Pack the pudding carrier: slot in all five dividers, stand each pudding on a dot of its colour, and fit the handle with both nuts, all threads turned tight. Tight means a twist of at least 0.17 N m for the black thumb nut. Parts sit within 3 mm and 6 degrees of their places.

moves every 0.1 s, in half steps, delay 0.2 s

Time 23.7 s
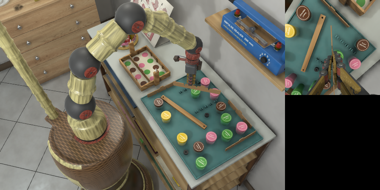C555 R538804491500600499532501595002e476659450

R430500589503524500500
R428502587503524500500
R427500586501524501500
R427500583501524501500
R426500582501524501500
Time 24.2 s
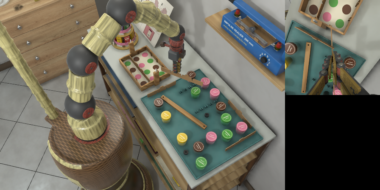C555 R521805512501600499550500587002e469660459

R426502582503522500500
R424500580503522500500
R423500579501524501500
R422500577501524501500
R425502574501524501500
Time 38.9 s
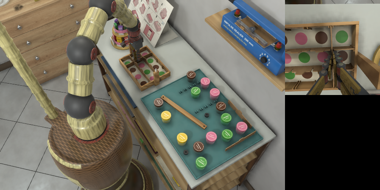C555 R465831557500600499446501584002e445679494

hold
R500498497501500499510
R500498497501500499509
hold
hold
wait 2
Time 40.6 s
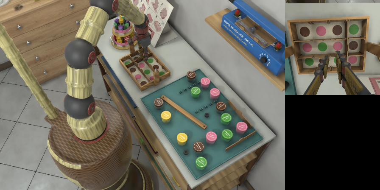C555 R480816547500600500446500584020e450668484

R587490426
R585492424
R585492424
R585490424499502499500
R584490423
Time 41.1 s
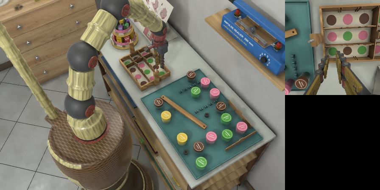C555 R503814529500600501446499584020e461665473

R583492422
R581492420
R581490420
R578490420
R576492417
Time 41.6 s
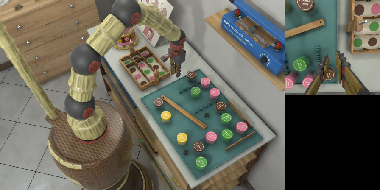C555 R528813507500600501447499585020e475665460

R574492416
R574490416
R574490416499502499500
R572490416
R570490414
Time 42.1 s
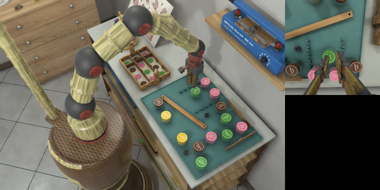C555 R549811486500600501447499585020e485666449

R569490413
R566490413
R566490413
R565490411
R563490410
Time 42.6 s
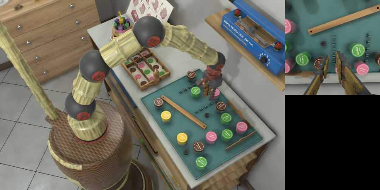C555 R566810465499600501448499585020e492668440

R562490408
R562490408499502499500
R559490408
R558490407
R553490408
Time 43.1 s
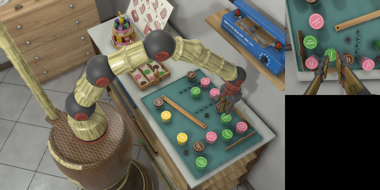C555 R583808442499600501448499586020e501673428

R549494415
R543498423
R534508437
R527514453
R515520472
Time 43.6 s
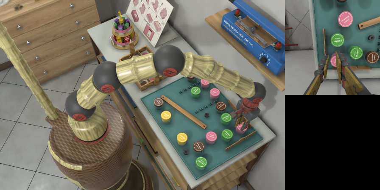C555 R597808420499600501448499586020e508680416

R505520485
R500510494
hold
hold
hold
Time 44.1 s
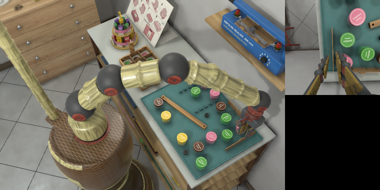C555 R601813414500600500448500586020e512685413

hold
hold
R494496500
R493496501
hold
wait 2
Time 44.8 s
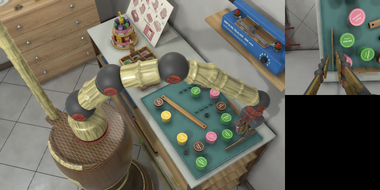C555 R600812415500600500448500586020e512685413

R496514498500502500500
R492532497
R492550497
R496556498
R496554498
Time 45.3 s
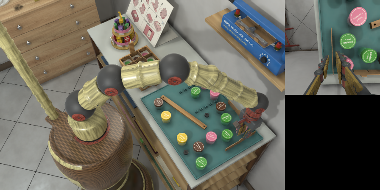C555 R600817414500600500449500586020e513687413

R496546498
R497530500
R496520501
R497508500
hold
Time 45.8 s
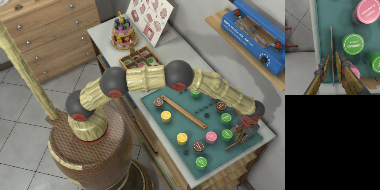C555 R600830414500600500449500586020e516695413

hold
R497494500499500499480
hold
hold
hold
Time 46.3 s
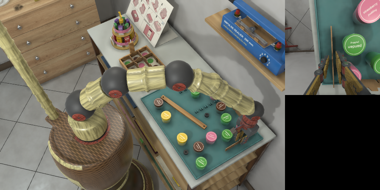C555 R600831414500600500449500586020e517696413

hold
hold
hold
hold
hold
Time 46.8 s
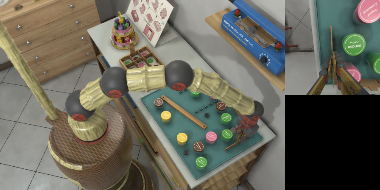C555 R600831414500600500449500586002e517696413

hold
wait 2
R497476500
R497452500
R494424503
R487412507
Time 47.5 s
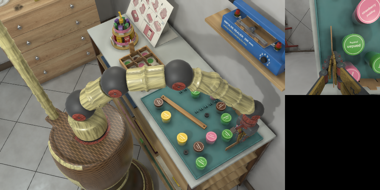C555 R600829414500600500449501586002e516695413

R478402518
R468400530
R455408546
R443424559
R433444569
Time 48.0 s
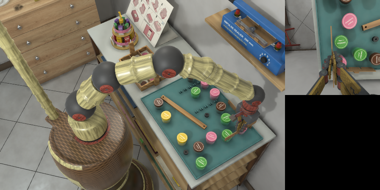C555 R595806419501600499449501586002e508679415

R427458575501498501500
R423472579
R422482580
R420490581
R420490581
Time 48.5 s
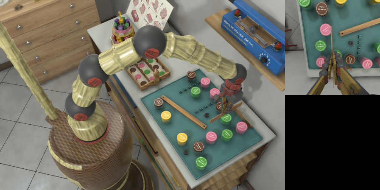C555 R577794437501600499448501586002e493663423

R420492581
R422492580
R422492580
R422492580501498501500
R422490580
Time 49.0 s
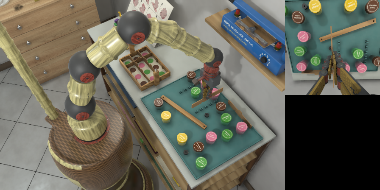C555 R557793458501600499449501586002e481656432

R422492580
R420492581
R420492581
R423492581
R423492581
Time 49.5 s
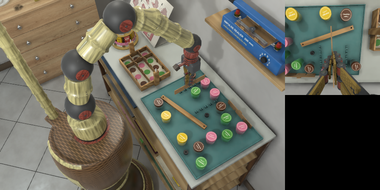C555 R536791479501600499448501585002e469651440

R420492581
R420492581
R422492580503498503500
R423492581
R423492581
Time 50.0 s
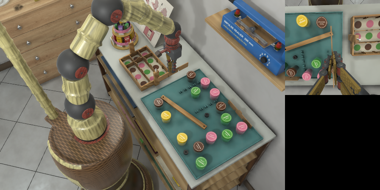C555 R516790500501600499448502585002e459649448

R423492581
R424494580
R424496580
R426506579
R427520577
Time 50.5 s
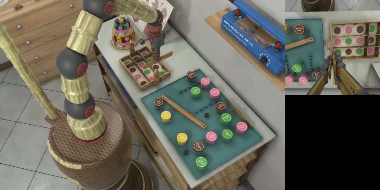C555 R495789521501600499447501585002e451649457

R432542570501498501500
R443558562
R458572546
R472576529
R484570515
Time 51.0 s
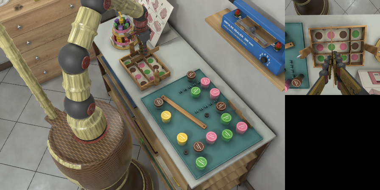C555 R477799540500600498446502584002e446655470

R493560507
R499546501
R500534500
R500518497
hold
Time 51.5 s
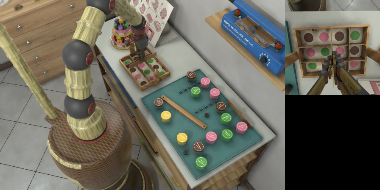C555 R474816543500600499446501584002e447665480

hold
hold
hold
hold
R503498497
hold
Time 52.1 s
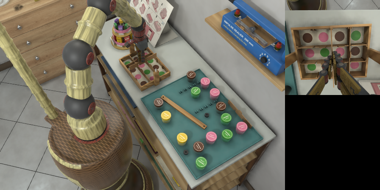C555 R474818543500600500446500584002e448667481

R503496497
R502496496
hold
hold
R500510497
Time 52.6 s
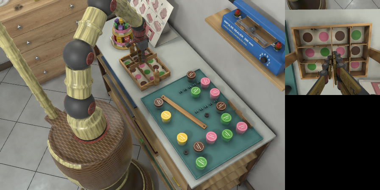C555 R474818543500600499446500584002e448667481

R499522496
R499532496
R500530497
R500530497
R500530497
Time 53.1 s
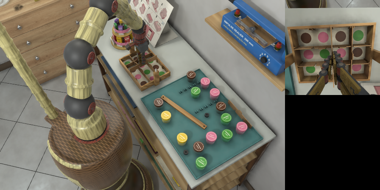C555 R474823543500600499446501584002e449670483

R500526497
R500520497
R500512497
hold
Re504500513
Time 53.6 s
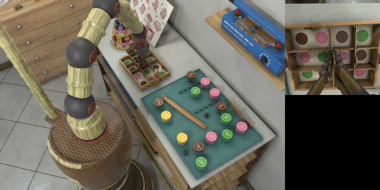C555 R474830543500600499446500584002e450675487

hold
hold
R500498497501500499510
R500498497501500499509
hold
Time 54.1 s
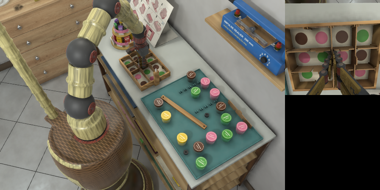C555 R474830543500600500446500584002e450675487

hold
R500496497
hold
R500492497
R500476497
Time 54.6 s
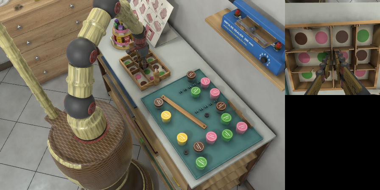C555 R474831543500600500446500584015e450675487

R504456496500498500505
R521440491500492500500
R543438481500484500500
R571450471500478500500
R592466463499474501500
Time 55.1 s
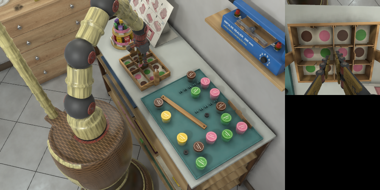C555 R477822542501600500443500582015e450670484

R602478459499472501500
R603484457500472500500
R600488452499472499500
R599488447500470497500
R599488447500470497500
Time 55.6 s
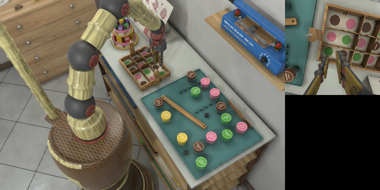C555 R501815533499600500425499566020e460667476

R598490446499472499500
R598490443499472499500
R596490442499472499500
R595490440500472497500
R592488440500470497500
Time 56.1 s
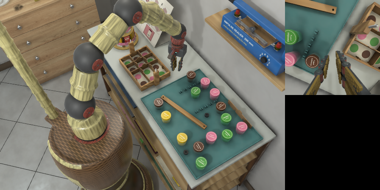C555 R530813518499600500409499542020e476669466

R589488437500470497500
R589490434500472497500
R589490434502472490500
R587490434505472485500
R584488431506472480500
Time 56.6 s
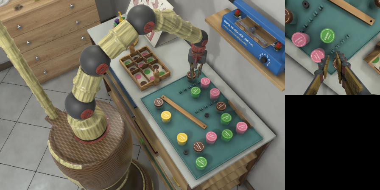C555 R552811504500600501402500519020e485671459

R582486430506472480500
R581486429505472482500
R583488427503472483500
R580490424502472482500
R577490424500472483500
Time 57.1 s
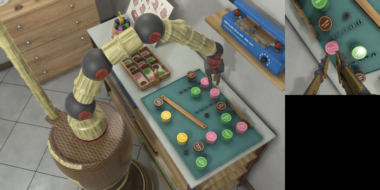C555 R575809486514599509401514494020e492671447

R573486423500472483500
R573486423499472484500
R564492425498476486500
R555498434496478490500
R544506445494482494500
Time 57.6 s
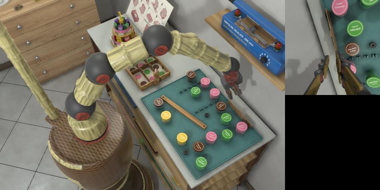C555 R596807466524596515409527470020e499674435

R534512457494484497500
R519520474494488503500
R509520486493492504500
R500512494494496503500
hold
